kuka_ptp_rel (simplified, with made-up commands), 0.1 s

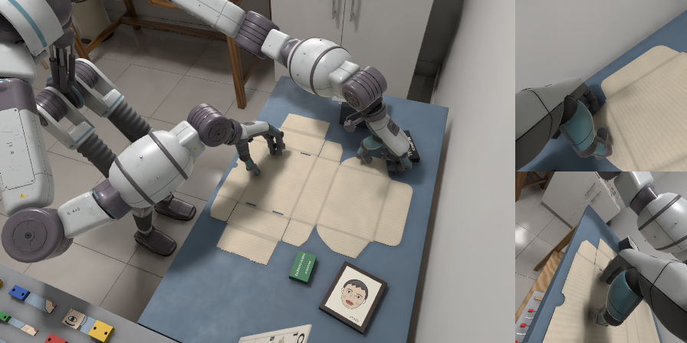R joints 66 45 -54 120 51 -59 -19, 633 -57 23, 32 -5 -94, 26 97 4, 67, tips 17 15 152, 27 100 154, 6 105 154. L joints 83 11 -46 62 28 -77 32, 937 45 4, -16 0 -99, -99 1 16, 26, tips 24 -26 133, 25 -90 135, 9 -54 93. Torso joints 433. Base. Camera 973 -712 881, -31 55 -78, 91 40 -8

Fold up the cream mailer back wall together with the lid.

R: GRIP(72.6)
L: PTP_REL {A1 -0.59, A2 0.43, A3 0.04, A4 1.30, A5 -0.34, A6 0.06, A7 0.49}
